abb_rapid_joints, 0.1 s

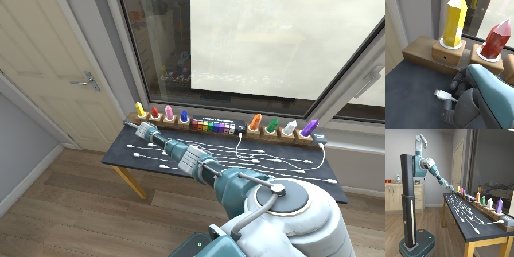R joints 44 6 -33 43 -4 -46 85, 762 -112 13, 32 32 -89, 71 -70 0, 11, tips 17 28 107, 17 66 108, 6 43 74, -10 40 66, -22 39 60. Torso joints 774. Base. Head -35 48. Camera 119 -48 693, 55 -38 -75, -57 -82 0
MoveAbsJ [44.4,6.3,-32.5,43.5,-3.8,-45.5,84.9], vmax, fine, tool0;
g_MoveTo 11.4;
Set_thumb [17.5,28.2,106.6];
Set_index [17.3,65.8,107.9];
Set_middle [6.2,43.4,74.0];
Set_ring [-9.7,40.5,65.8];
Set_little [-21.7,39.0,59.6];
Set_torso [774.0];
Set_base [0.0,0.0,0.0];
Set_head [-34.9,48.0];

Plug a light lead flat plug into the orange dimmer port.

MoveAbsJ [44.4,5.8,-32.7,42.4,-4.5,-44.8,85.5], vmax, fine, tool0;
g_MoveTo 11.9;
Set_thumb [17.4,27.9,106.9];
Set_index [17.1,65.8,107.8];
Set_middle [6.6,43.9,73.4];
Set_little [-21.5,39.0,59.7];
Set_base [0.1,-0.1,0.0];
